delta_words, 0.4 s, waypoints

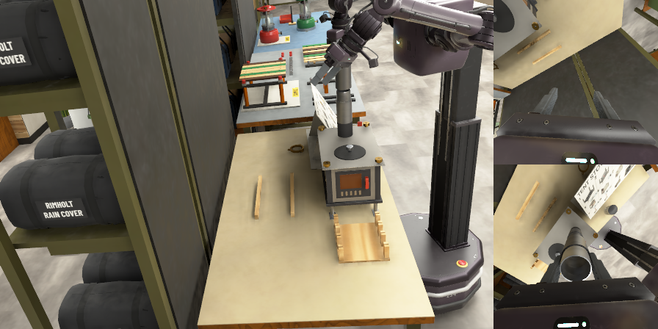R 281 540 1684, 0 100 0, 76 0 65, 52. L 161 496 1373, -66 74 12, -51 -33 -80, 70. Base. Camera 1061, -7 48 87, 99 14 0

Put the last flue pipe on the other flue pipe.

R left 1 down 15 near 1 close 10 L tipaway 0 B500500500
